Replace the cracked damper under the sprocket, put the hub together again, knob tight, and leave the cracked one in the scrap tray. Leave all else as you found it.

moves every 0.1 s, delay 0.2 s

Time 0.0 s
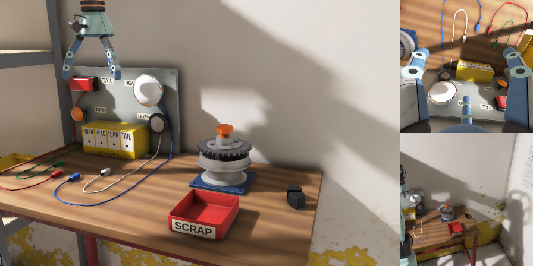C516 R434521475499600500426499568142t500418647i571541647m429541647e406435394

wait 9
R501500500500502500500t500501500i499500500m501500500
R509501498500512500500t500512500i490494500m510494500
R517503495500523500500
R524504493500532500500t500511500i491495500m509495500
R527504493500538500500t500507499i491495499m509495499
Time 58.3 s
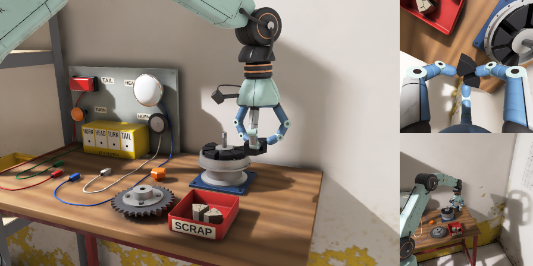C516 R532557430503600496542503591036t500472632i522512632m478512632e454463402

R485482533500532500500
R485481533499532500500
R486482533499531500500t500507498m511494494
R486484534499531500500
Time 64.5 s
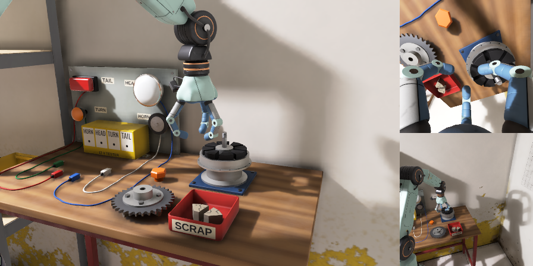C516 R497558444501600501598499520049t500468633i528516633m472516634e435449405

R463508464500497501500
R462509465499497501500
R464510467499497500500
R468512471499497500500
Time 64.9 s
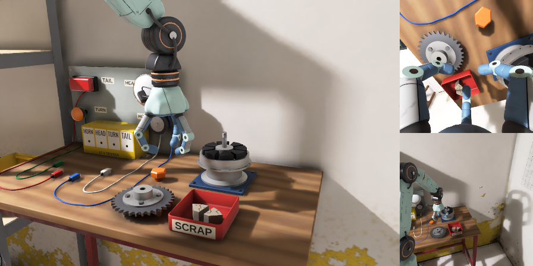C516 R481561429501600501597499525049t500468633i528516633m472516634e425441397

R479516481
R491519491500499501500
R498514497
hold
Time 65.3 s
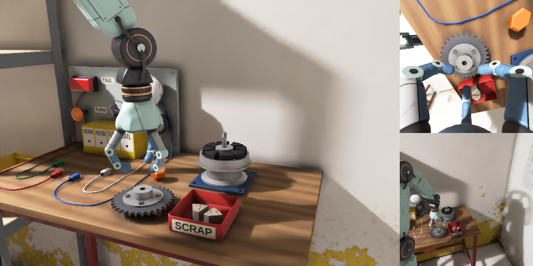C516 R469567418501600500596499528049t500467633i528516633m472516634e418437392

hold
R500500500
hold
hold
hold
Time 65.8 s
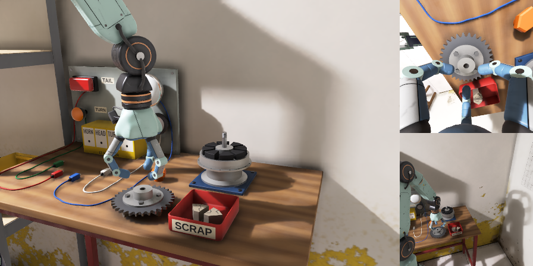C516 R469570418500600501596499529049t500467633i528516633m472516634e420438393

R500513501
R500526501499499500500
R499528501
R499521501
R499511500
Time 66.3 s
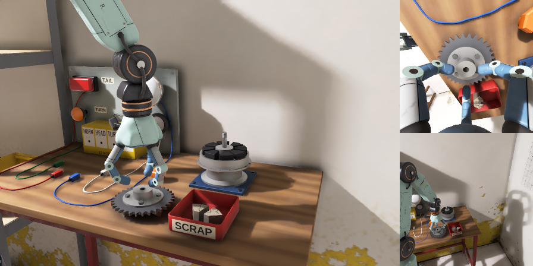C516 R469577418500600499596500529049t500467633i528516633m472516634e426442397

R500503499
hold
R500500500t500505499i494497500m505497499
Rt500511499i489494500m510494499
